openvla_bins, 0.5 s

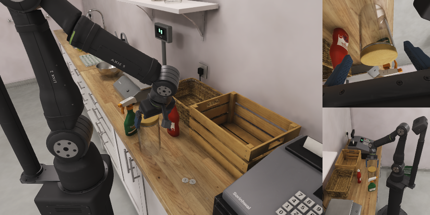R -35 44 826, -22 53 82, -85 30 -43, 110. Camera 630, -5 -86 -51

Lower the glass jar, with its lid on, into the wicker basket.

118 154 168 128 128 128 255
